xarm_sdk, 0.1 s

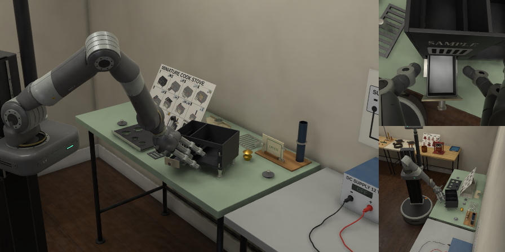R 379 485 73, 7 57 -82, 100 -4 6, 80, tips 0 -52 176, 30 113 166, 0 51 178, -30 114 166. Base. Camera 1370 -1131 1057, -46 79 -41, 87 50 0
arm.set_servo_cartesian([379.3, 484.6, 72.8, 175.6, -34.6, 90.4])
arm.set_gripper_position(447)
arm.move_thumb(0.0, -52.3, 175.8)
arm.move_index(30.3, 113.4, 165.8)
arm.move_middle(0.0, 51.1, 178.1)
arm.move_ring(-30.3, 114.0, 165.9)
base.move(0.0, 0.0, 0.0)

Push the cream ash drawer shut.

arm.set_servo_cartesian([379.2, 484.6, 72.7, 175.6, -34.6, 90.4])
arm.set_gripper_position(458)
arm.move_thumb(0.0, -53.7, 175.7)
arm.move_index(30.3, 123.0, 158.0)
arm.move_middle(0.0, 51.6, 178.0)
arm.move_ring(-30.3, 121.9, 159.5)
